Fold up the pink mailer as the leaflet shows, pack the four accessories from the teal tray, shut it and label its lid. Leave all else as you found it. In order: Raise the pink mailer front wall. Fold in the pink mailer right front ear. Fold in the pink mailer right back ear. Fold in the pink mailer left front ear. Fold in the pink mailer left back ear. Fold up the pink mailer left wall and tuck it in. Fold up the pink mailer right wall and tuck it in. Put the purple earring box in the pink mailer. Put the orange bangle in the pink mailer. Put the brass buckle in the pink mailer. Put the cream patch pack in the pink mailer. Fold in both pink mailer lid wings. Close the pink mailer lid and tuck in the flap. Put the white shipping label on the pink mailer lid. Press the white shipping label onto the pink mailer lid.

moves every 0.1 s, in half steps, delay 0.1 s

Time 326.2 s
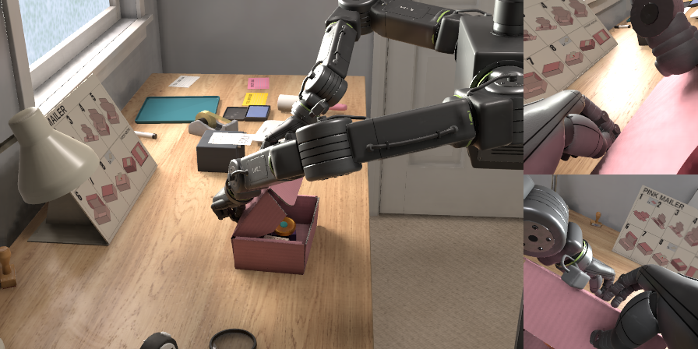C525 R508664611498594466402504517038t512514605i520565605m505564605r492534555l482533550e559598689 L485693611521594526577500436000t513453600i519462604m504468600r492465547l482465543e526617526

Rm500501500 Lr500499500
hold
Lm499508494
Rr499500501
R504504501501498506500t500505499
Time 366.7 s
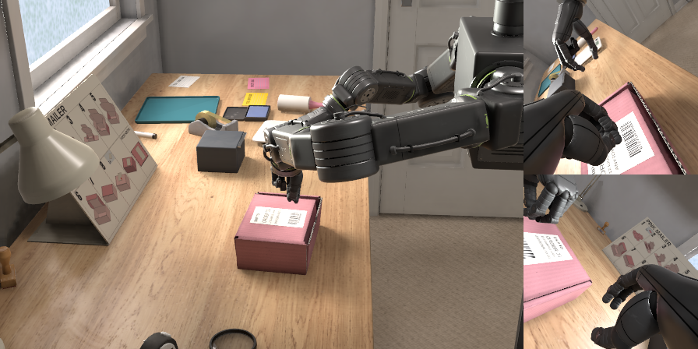C525 R522672645480598497405480475031t512518605i520561605m506561605r492534555l482533550e609651702 L514676597500600500496500400000t512453596i518462598m504459594r492466555l482467550e530609508

R459506440505454489500 L479474397492458497500t498554509i504454508m501454511
R458506438506454487500 L479476395492456497500t498553508
R458506438506454487500 L477478393492456497500t501540498i499473496m501471501e551474428
R458508438504452488500 L479478395492456497500m500492499e553480432
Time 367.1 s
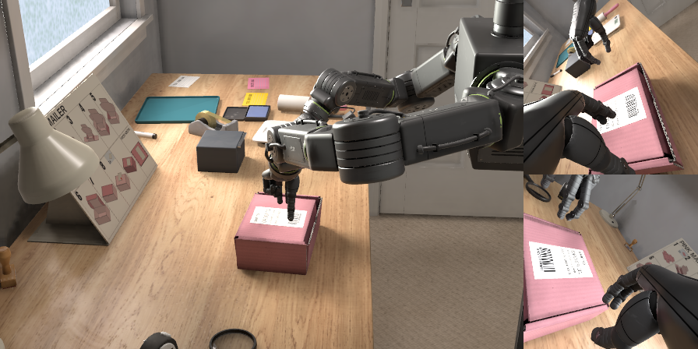C525 R515674635488599497414488450031t512518605i520561605m506561605r492534555l482533550e596653697 L511671580502600496520496402071t510501606i521418607m505415606r492466555l482467550e537603495

R459508440504454488500 L479480395492456497500e555482436
R459510440505454489500 L479478397491456499500e557490437
R462514436505454493500 L480482410493460500500e549494451
R461520434503452495500 L485484428494468498500t500501500
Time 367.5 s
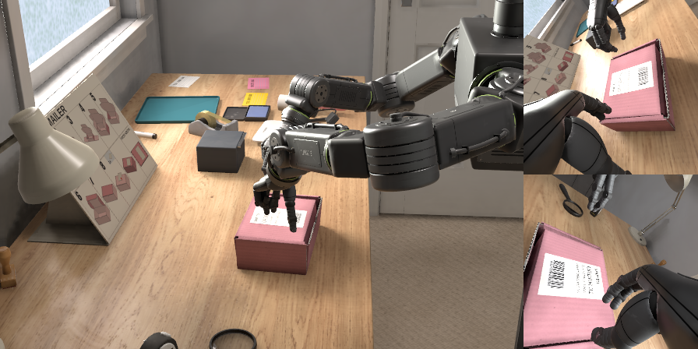C525 R508676625497600497430496429031t512518605i520561605m506561605r492534555l482533550e582652690 L507668562504600493544492410081t513510603i520411604m505411605r492466555l482467550e546600483

R460524432504452498500 L491490454496480499500
R461526431504454498500e432482440
R464528436503456500500e436472445
R470528445503462500500
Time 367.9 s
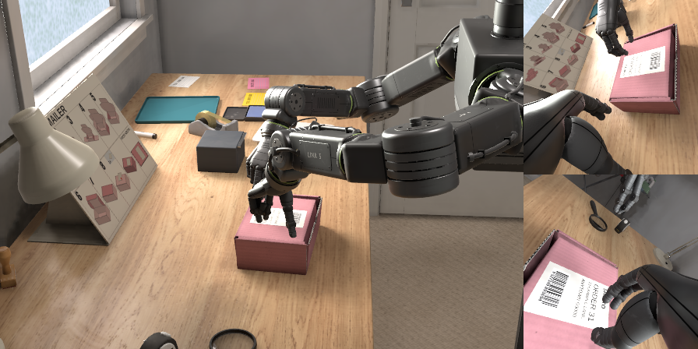C525 R502679615499600499449499414031t512518605i520561605m506561605r492534555l482533550e570652680 L505667555506600492554490416081t513511603i520411604m505411605r492466555l482467550e552600478

R481528465502474501500
R489530480
R497532493
R501530498
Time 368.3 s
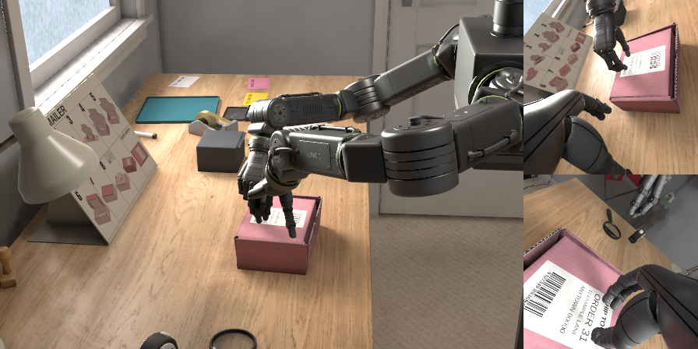C525 R498685607500600500465500406031t512518605i520561605m506561605r492534555l482533550e563649673 L505667555506599491554490416081t513511603i520411604m505411605r492466555l482467550e552599478

R503522502
R503512502500500500500
R509498501 L500500500
R518486498t501500500
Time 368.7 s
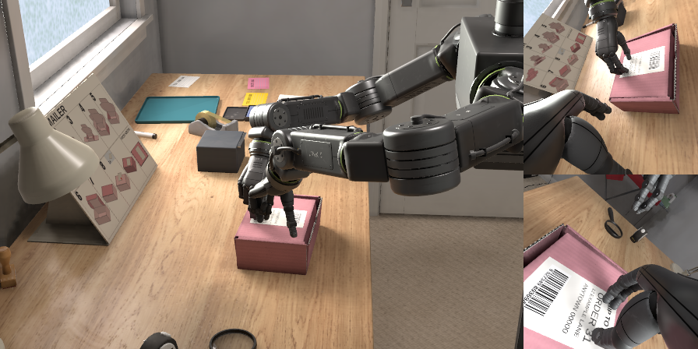C525 R498687607499600500465500406031t512518605i520561605m506561605r492534555l482533550e564650672 L505666555505599491554490416081t513511603i520411604m505411605r492466555l482467550e552599478

R538482495m499500501
R553484491
R550498491
R536512494
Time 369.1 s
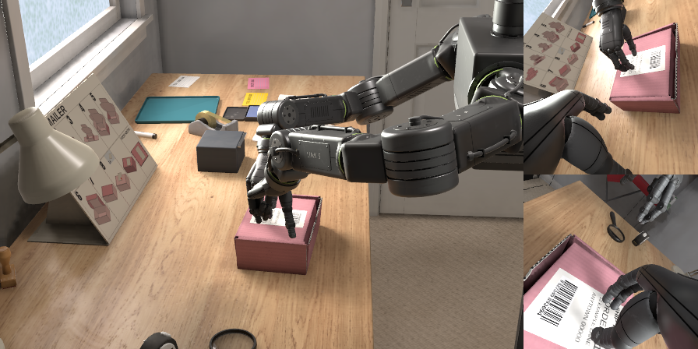C525 R503685606499600500465500406031t513518605i520561605m505561606r492534555l482533550e566650675 L505666555506599491554490416081t513511603i520411604m505411605r492466555l482467550e552599478

R520522497
R510524500
R504518501
R506512502m501501500
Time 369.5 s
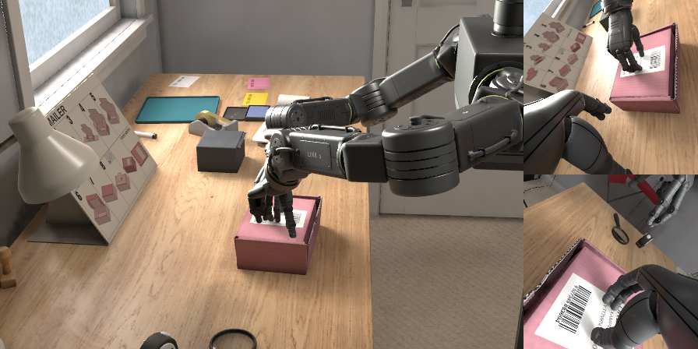C525 R507687605499600500465500406031t513518605i520561605m505561605r492534555l482533550e568652676 L505666555506599491554490416081t513511603i520411604m505411605r492466555l482467550e552599478

R510498502
R520484499
R538482495
R554486489
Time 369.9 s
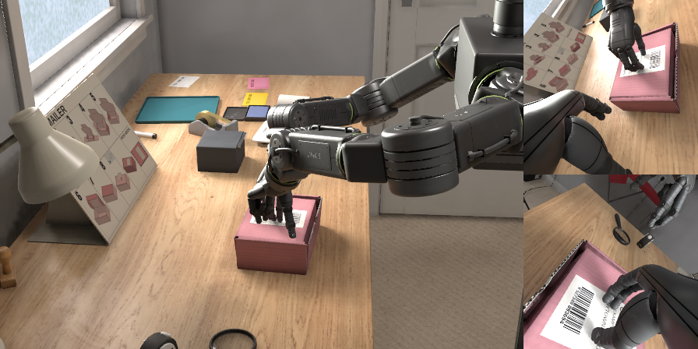C525 R508686605500600500465500406031t513518605i520561605m506561605r492534555l482533550e568652677 L504667555506599491554490416081t513511603i520411604m505411605r492466555l482467550e552599478

R551500490
R536512494
R518522498
R508526499
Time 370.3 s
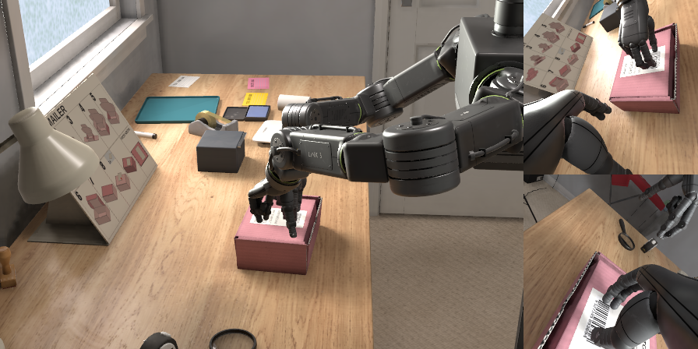C525 R515686603499600500465500406031t513518605i520561605m506561605r492534555l482533550e572654679 L505666555505599491554490416081t513511603i520411604m505411605r492466555l482467550e552599478

R504518501
R504516501
hold
Rm500500501
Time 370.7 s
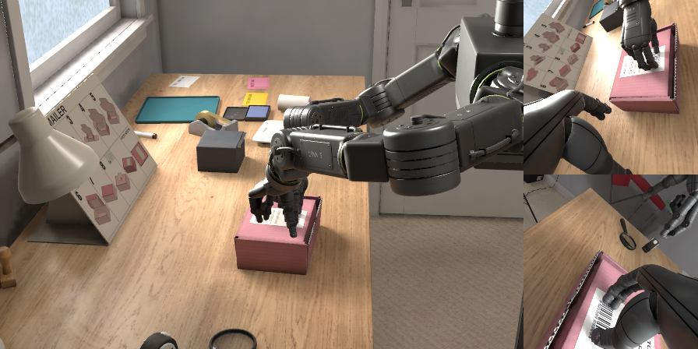C525 R516687603499600500465500406031t512517604i520561605m506561605r492534555l482533550e572654679 L505666555505599491554490416081t513511603i520411604m505411605r492466555l482467550e552599478

hold
Rt501501500
hold
Ri501501500
Rm499501501
hold
Rt502502500 L499500504
Ri500501500
hold
Rm500501502
